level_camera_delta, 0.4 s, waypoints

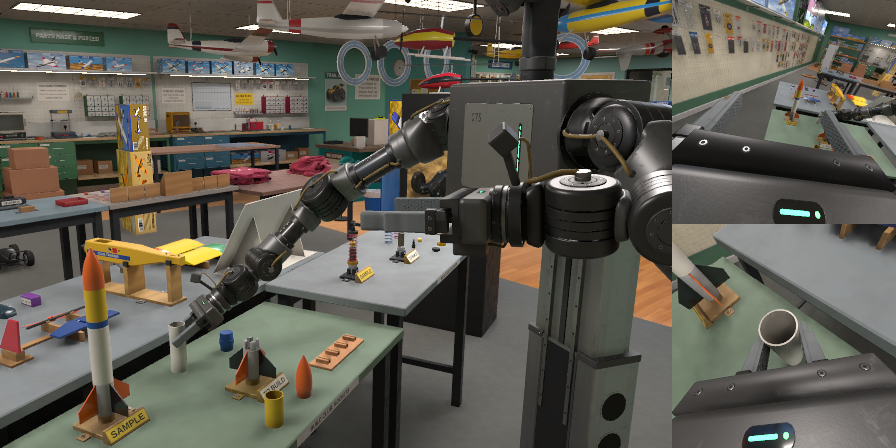R -397 582 1302, -73 57 -37, -45 0 89, 38. L 64 131 650, -91 7 40, 41 4 91, 110. Base. Camera 668, 0 22 98, 100 0 0

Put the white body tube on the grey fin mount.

R517446492500498499499 B500500500
